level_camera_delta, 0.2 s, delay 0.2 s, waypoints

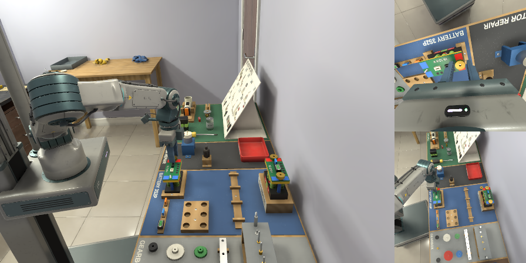R -120 529 800, 0 100 0, 20 0 98, 31. Base. Camera 623, -3 48 88, 100 6 0

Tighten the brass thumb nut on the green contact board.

R501500500500395500500 B500500500
